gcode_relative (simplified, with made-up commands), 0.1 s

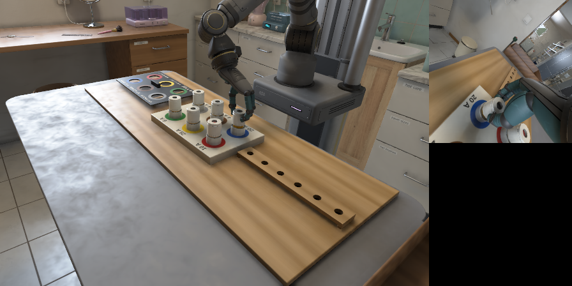R 490 166 87, 0 0 -100, 1 100 0, 27, tips 13 18 105, 20 58 105, 6 59 105. Base. Camera 967 650 408, -55 -66 -52, -79 62 4

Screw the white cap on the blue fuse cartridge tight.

G91 G1 X-0.2 Y-0.3 Z-0.5 A0.0 B0.0 C-11.9 S12.2
M100 (thumb) 0.0 1.3 -0.9
M100 (index) 0.5 -1.5 -0.5
M100 (middle) -0.7 -1.6 0.0
